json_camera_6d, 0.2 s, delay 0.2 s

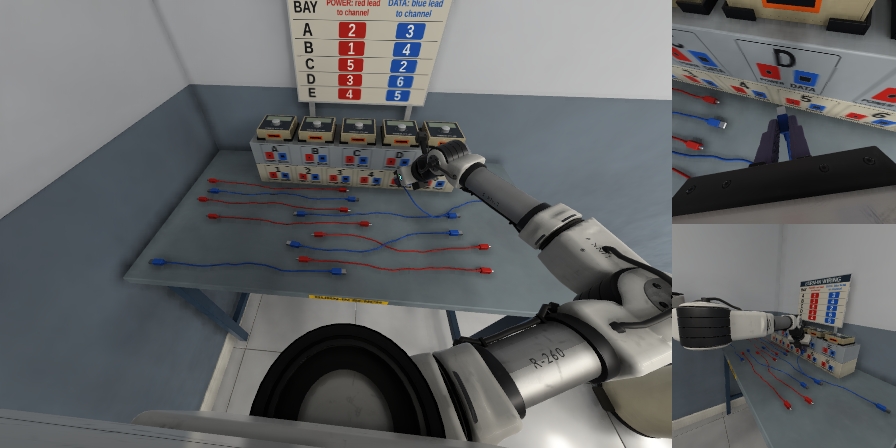R 208 -140 714, -17 2 99, 93 -31 17, 14. Base. Head 5 50. Camera 545, 0 -64 -76
{"arm": {"position": [0.208, -0.140, 0.714], "rotation": [-0.313, -0.949, -0.033, 0.935, -0.315, 0.166], "gripper": 0.014}, "base": [0.000, 0.000, 0.000], "head": [0.088, 0.871]}

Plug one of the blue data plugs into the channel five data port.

{"arm": {"position": [0.238, -0.127, 0.725], "rotation": [-0.062, -0.998, 0.006, 0.998, -0.062, 0.013], "gripper": 0.000}, "base": [0.000, 0.000, 0.000], "head": [0.087, 0.871]}
